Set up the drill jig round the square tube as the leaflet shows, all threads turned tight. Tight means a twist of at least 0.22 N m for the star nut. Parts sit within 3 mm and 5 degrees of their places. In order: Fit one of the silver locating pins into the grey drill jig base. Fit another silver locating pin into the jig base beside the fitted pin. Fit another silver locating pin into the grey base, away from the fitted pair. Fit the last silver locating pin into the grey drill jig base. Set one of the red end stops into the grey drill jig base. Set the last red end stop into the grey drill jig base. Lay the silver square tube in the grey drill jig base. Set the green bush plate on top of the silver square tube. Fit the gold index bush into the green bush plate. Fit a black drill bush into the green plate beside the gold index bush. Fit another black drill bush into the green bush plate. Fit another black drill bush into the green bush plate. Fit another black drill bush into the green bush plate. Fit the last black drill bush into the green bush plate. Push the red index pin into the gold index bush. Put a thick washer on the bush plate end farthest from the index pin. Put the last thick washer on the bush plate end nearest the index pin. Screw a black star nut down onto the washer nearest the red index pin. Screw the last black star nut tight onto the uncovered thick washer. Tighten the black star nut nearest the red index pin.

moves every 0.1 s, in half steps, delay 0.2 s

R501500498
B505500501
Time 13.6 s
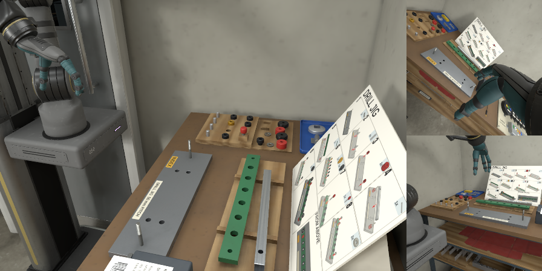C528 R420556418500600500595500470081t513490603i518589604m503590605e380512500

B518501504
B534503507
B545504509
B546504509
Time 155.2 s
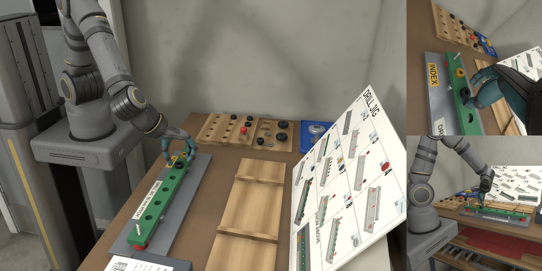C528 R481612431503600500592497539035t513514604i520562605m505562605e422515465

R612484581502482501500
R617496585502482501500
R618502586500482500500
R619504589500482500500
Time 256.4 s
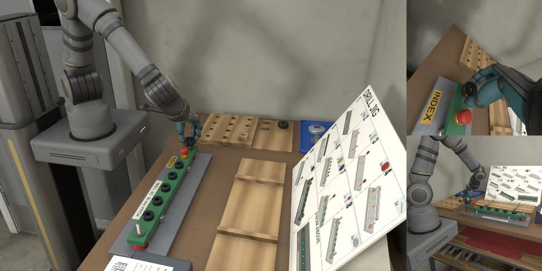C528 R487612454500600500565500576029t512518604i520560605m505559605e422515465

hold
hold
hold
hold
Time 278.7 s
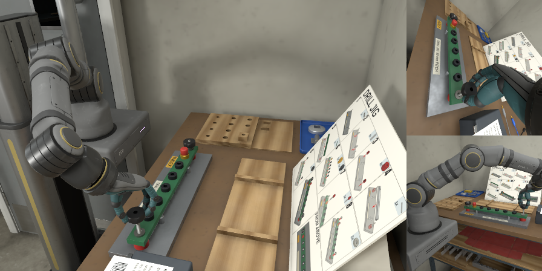C528 R464606371500600500585500553029t513518605i520560606m506559605e417543426

R502528501
R500522500500504500500
R500514500500528500500
R500508500500556500500
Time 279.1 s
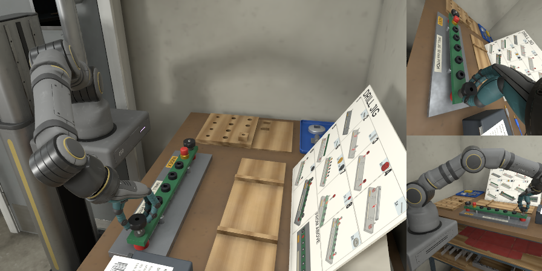C528 R464610371500600500585500553029t513518605i520560606m506559605e417545426

R500502500500580500500e486428547
R499498502500586500500
R499498502500566500500
hold
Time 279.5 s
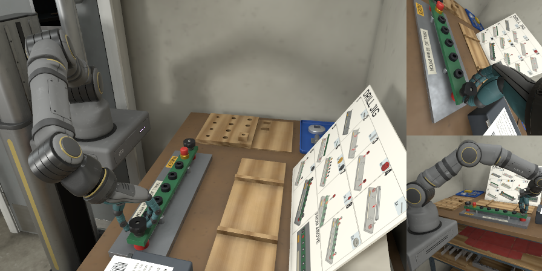C528 R464612371500600500596500527029t513518605i520560606m506559605e415539429

hold
hold
hold
hold
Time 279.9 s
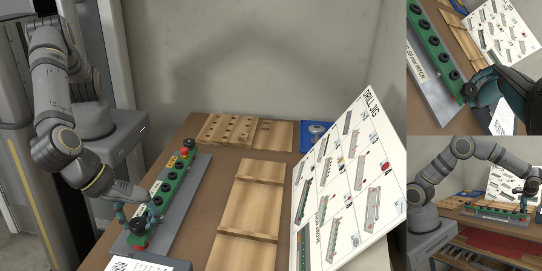C528 R464612371500600500600500505029t512518605i520560606m506560605e415533434

Rt503513497i499493498m499494498
Rt501504499i500498499m500498499
Rt500499500i500501500m500501500
Rt500499500i500501500
Rt500498500i500502500m500502500
Rt500498500i500502500m500502500
Rt500495500i500505500m500506500
Rt501491500i500510500m500510500
Rt501487500i500514500m500514500
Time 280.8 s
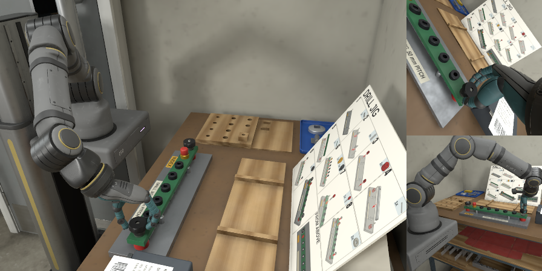C528 R463612371500600500600500505035t511516605i521563606m506562605e415532434

Rt501486500i499516500m500516500
R514502501t501483499i499516499m500517500
R533506503m500513500
R546508503t500492499i500506499
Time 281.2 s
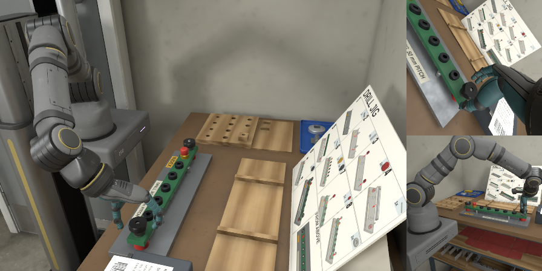C528 R463612371500600500600500505062t512503605i520578606m506577606e415532434

R546506503
R537502511
R530500524t500499500
R530500529t501502501
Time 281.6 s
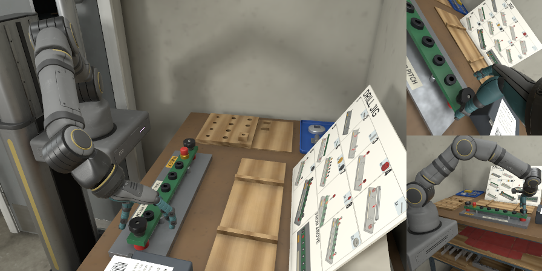C528 R469613371500600500600500505081t513490603i520588605m506590606e417534433

R536500528t502505502
R544498515t502509503
R548498500t500511504
R545500482t496511504
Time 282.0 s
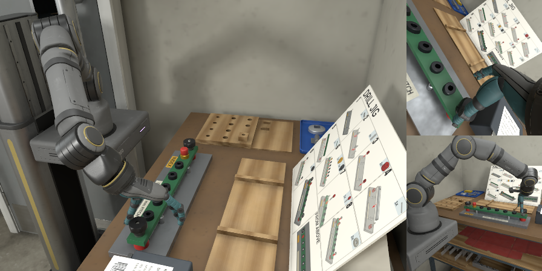C528 R473613375500600500600500505081t514482600i520588605m506590606e418532435

R538500469t494510503
R521500461
R504502460t491503501
R486502469t491499499
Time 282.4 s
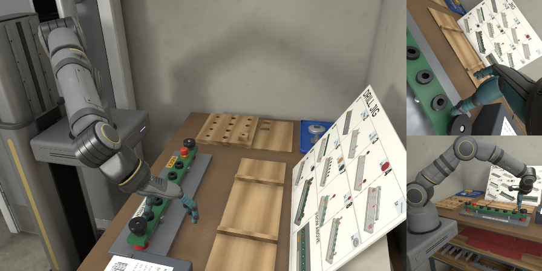C528 R480613374500600501600500504081t522492604i520588605m506590606e422535434

R473500479t494497499
R463500491t495495498
R458500505t499494498
R460500519t503492498
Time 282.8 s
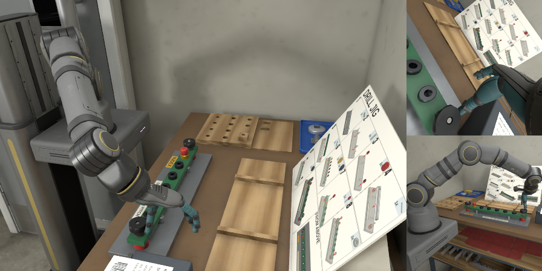C528 R479613368500600500600500505080t510497605i520588605m506590606e422539431

R464500533t504489497
R478500541500502500500t509489498
R495498545t512492499
R516498538t514498501
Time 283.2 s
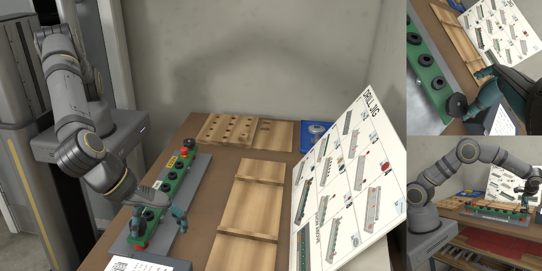C528 R473613369500600500600500505081t500493602i520588605m506590606e419536432

R532500528t513501502
R544500512t509504502
R548500497t507506503
R544500483t504508503
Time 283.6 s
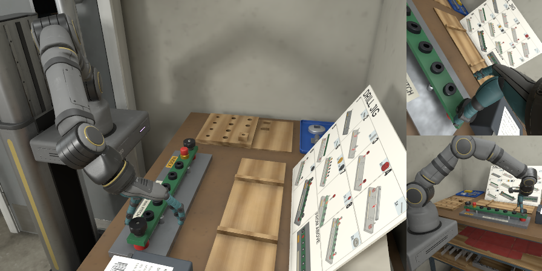C528 R473613375500600500600500505081t513483600i520588605m506590606e418532435

R538500471t500508503
R523500465t494507503
R507500462t491505502
R489502466t489502501
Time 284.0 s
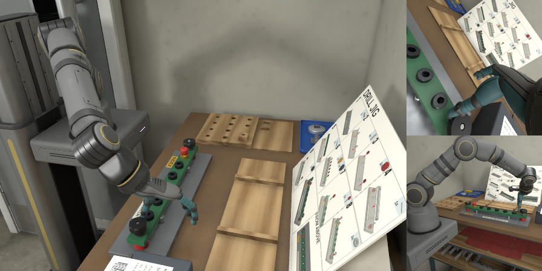C528 R479613374500600500600500504081t526488602i520588605m506590606e421535433

R473502473t488498499
R461502487t491495498
R453500504t490489497
R454502517t493487497
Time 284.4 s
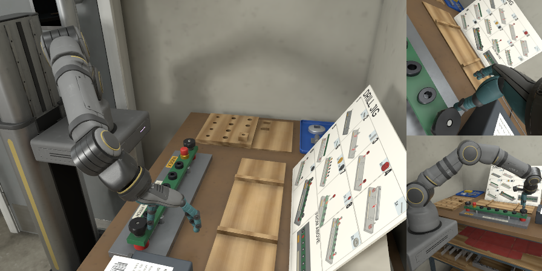C528 R480613369500600500600500504076t519500606i520588605m506590606e422539431

R460502532t499485496
R476500540t503484495
R492500545t509487497
R515500540t511494500
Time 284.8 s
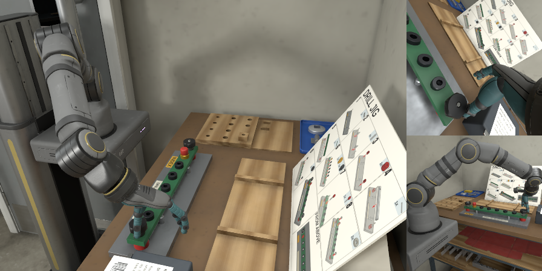C528 R473613369500600500600500505080t499497603i520588605m506590606e419536432

R530500526t513500502
R541500512t512504503
R548500497t509508504
R546502483t504510504
